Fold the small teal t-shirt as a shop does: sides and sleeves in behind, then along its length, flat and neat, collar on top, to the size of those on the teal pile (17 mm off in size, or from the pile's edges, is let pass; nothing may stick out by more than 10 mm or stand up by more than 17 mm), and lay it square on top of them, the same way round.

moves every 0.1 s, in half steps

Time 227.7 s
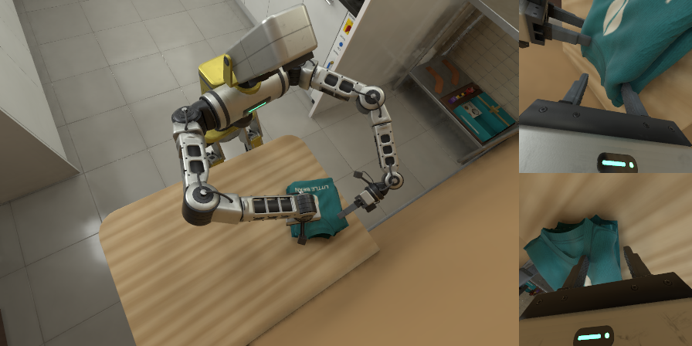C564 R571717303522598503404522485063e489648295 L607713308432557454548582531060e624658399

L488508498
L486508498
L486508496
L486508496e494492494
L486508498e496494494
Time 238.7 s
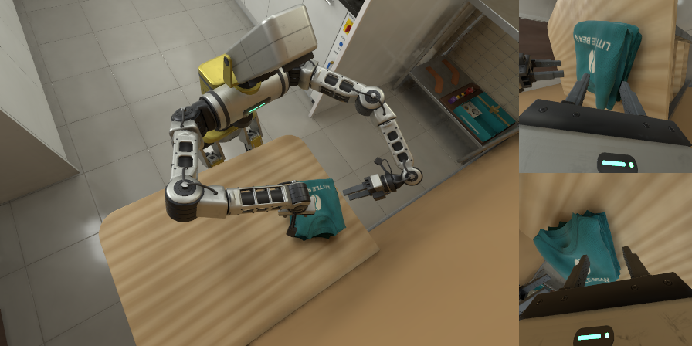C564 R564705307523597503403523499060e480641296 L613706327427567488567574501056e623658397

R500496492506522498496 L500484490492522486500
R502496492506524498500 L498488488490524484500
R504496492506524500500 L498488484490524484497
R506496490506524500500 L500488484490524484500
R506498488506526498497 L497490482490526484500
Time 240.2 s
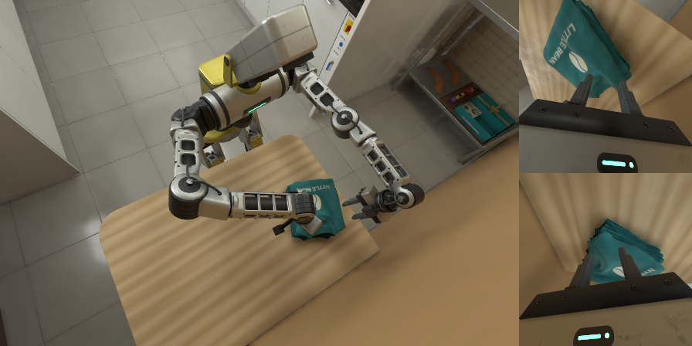C564 R569703298528596501431519570046e482639296 L610700310464593505565529430047e596656371

R512500488506528498500 L491502474489528482500e469504481
R510500490506526498497 L493500476489526482500e478496487
R510500492506526498500 L493502474490526484500
R512500490506526500500 L495502476490524484497e498486500
R512500490504526500500 L493504476490524484500
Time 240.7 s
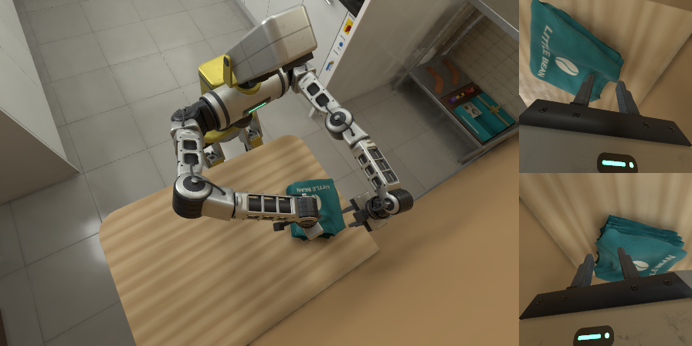C564 R572703294529596499454515587043e485639297 L608701303482598502546510412041e591655368

R510504492504524500496 L495504478490524484500
R510502494506524498500 L495506482490524486500
R508502494506522498500 L496506484490522486497
R508502494504522498500 L496506486490520486500
R508502496504522500497 L496508488492520486500
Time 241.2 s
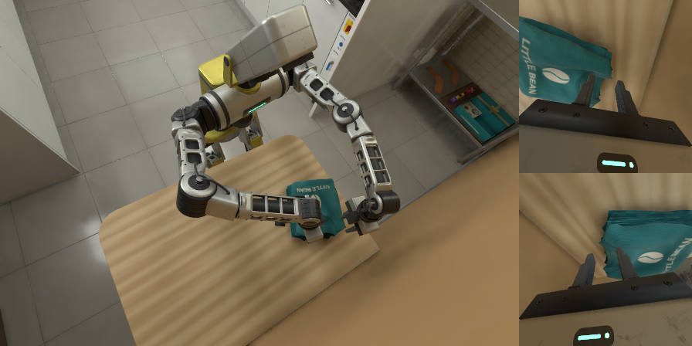C564 R575703293530595497473511595039e487639298 L607702299495600496528497404038e595649372

R508502498504520500500 L496508490492520488500
R506502500504516498500 L496508492494518490500
R502502498502510498500 L498504496496510494500
hold
R500500500
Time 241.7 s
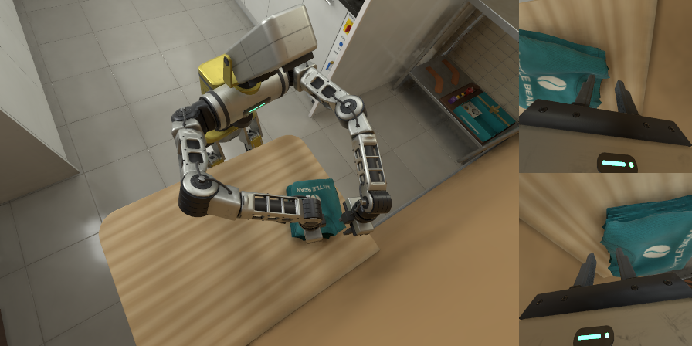C564 R576704292530595496485509598036e488638298 L606704297501600491515491402038e596646373

hold
L502500502
R502500504 L504500504 B500500498
R506500506500498500500 L504500506500498500500 B501500494
R508500506 L506500508 B501500489
R508500508500496500500 L508500510500498500500 B501500486
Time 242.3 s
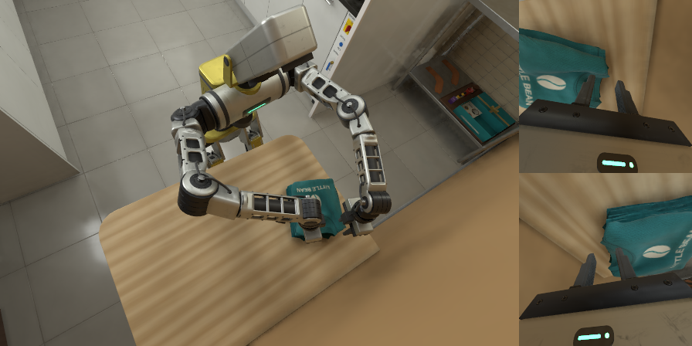C564 R575704292530595496486509599036e487638298 L605704296501600491515491402038e598645373

R512500512 L512500516500496500500 B501500483
R516500516500496500500 L517500520500494500500 B502500481
R520500515500494500500 L521500523500494500500 B502500480
R525500517500492500500 L523500525500494500500e521480523 B502500480
R527500519500492500500 L525500527500494500500 B502500481
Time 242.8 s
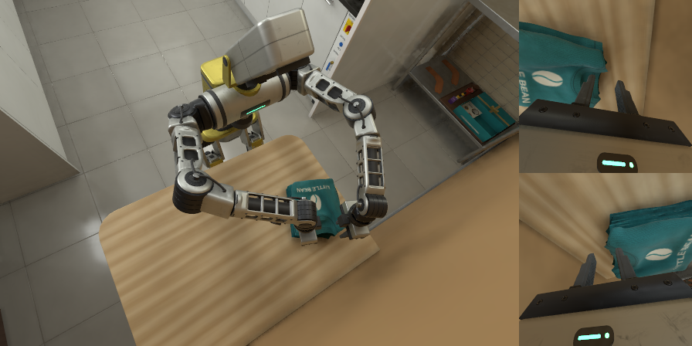C564 R572704290530595495488509599036e485639300 L602704294501600491513491401038e601641371

R527500519500494500500 L525500525500494500500 B502500483
R527500517500494500500e526496507 L527500523500492500500 B502500486
R522500515500494500500 L525500521500494500500 B501500489
R520500513500494500500 L519500519500496500500 B500500493
R516500512 L514500516502496500500
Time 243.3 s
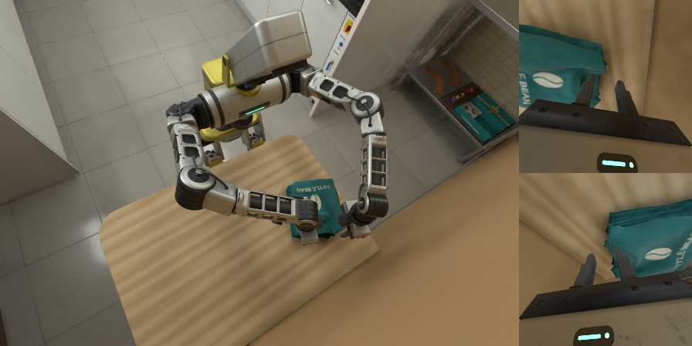C564 R573704291530595495486509599036e486639302 L603704295501600491513491401038e606638371

R514500508500498500500 L514498512500496500500
R510500506500498500500 L510500510500496500500
R506500504500498500500 L506500506
hold
hold
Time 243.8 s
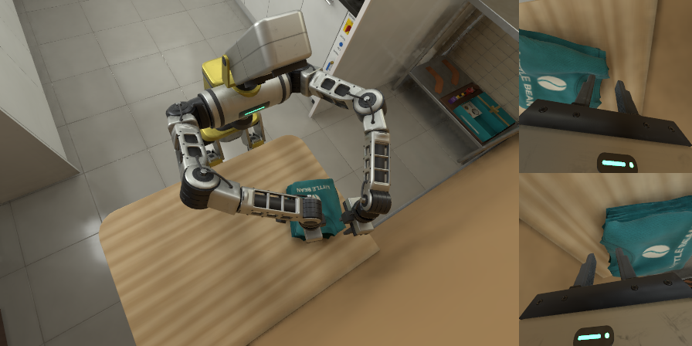C564 R576704292530595496485509598036e488639303 L606704297501600491516491402038e607637373

R500500500
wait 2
R500506500504500500500 L500504500502500500500
R500510498506500502500 L500510498
R500514496508500502500 L500514496504500500500e502522490
R502516498510500502500 L502514496506500502500e500526488
